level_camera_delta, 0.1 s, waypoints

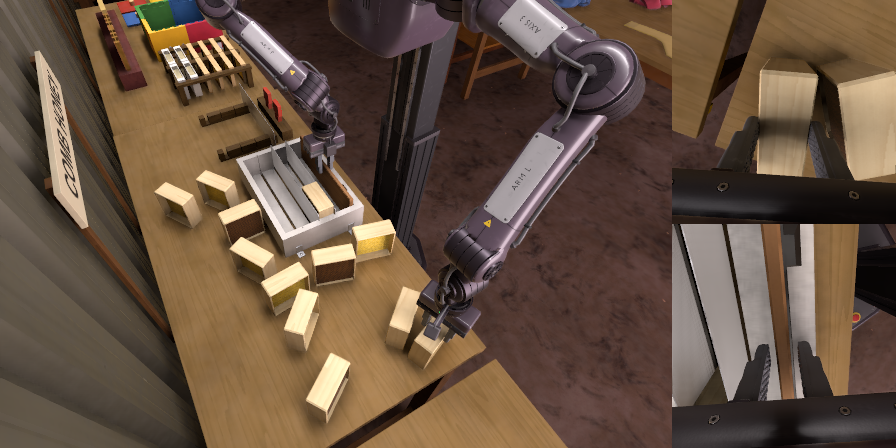R -28 808 868, 0 100 0, 87 0 48, 25. L 225 796 349, 0 100 0, -75 0 66, 45. Base. Camera 908, 1 78 62, 100 -1 0

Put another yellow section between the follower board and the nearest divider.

R500498500500499499500 L500498500500501500490 B499500500
